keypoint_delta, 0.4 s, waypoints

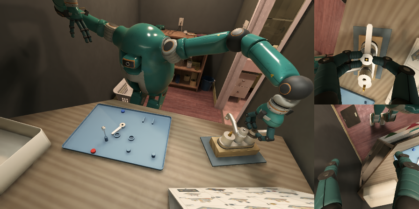R -426 235 870, 1 100 0, 83 -1 -55, 126, tips 0 -75 146, 12 74 147, -12 74 147. L 427 423 379, 5 99 14, 14 13 -98, 20, tips 0 20 130, 12 -16 130, -12 -17 130. Base. Camera 545, 4 63 78, 100 -7 0

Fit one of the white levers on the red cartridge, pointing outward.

R500500500 L501511500493498514497501485t500480488i500515493m500517491 B500500500
